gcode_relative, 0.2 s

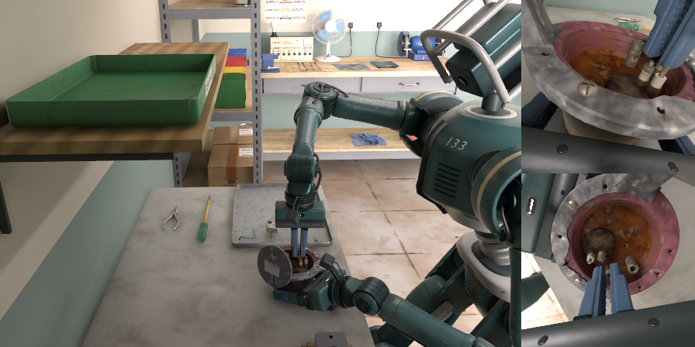R 433 7 97, 0 1 -100, 100 -7 0, 7. L 450 34 24, 70 -65 -29, -68 -74 2, 99. Base. Camera 568 956 703, -4 -92 -39, -100 5 -1

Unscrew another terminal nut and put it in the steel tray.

T1 G91 G1 X-0.1 Y0.0 Z0.0 A0.1 B-0.4 C-1.8 S22.5
T2 G91 G1 X0.0 Y0.0 Z0.0 A0.0 B0.0 C0.0 S88.9
